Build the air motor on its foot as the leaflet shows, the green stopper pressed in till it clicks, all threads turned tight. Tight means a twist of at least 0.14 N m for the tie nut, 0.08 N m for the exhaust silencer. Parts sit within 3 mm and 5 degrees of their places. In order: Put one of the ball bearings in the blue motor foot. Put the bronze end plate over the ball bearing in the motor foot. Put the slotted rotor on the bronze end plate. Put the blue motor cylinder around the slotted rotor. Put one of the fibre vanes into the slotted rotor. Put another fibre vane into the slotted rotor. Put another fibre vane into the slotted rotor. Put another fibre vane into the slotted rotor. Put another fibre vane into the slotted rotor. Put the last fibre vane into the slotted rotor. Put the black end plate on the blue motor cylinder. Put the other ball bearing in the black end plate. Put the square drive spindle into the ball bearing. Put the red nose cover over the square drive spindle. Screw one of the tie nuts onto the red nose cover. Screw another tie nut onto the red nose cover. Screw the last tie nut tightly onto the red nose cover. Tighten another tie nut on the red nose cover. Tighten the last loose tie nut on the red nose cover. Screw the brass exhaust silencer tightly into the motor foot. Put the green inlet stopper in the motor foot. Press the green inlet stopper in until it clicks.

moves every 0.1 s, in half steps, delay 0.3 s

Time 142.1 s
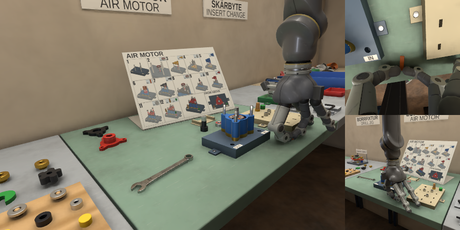C517 R577562383502600501590498543003t500484657i530624657m500510660r470624658e576395374

Rt500504499i500492506m500494498r500492506
Rm500494497r500492505
R501498498t500505498m500493496r500492505
R501492498i500492505r500492505
R500488500i500492505m500492496r500492505
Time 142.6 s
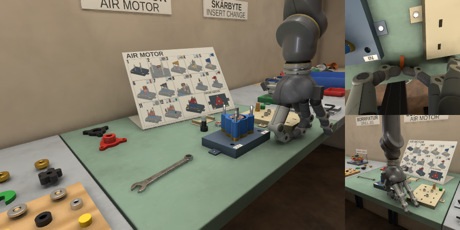C517 R577562383502600501590497543003t500484657i530616665m500510660r470611667e575395374

R500484500i500492505r500493504
R500478500i500492505
R500472500i500492504
R500468500
R500472500i500496502r500498501
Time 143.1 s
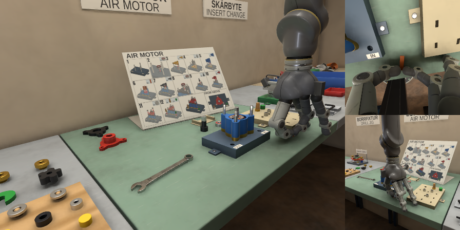C517 R577559383502600501590497543002t500484658i530606671m500510660r470600674e576392372

R500482500i500496502
hold
hold
hold
R489492502500486489500
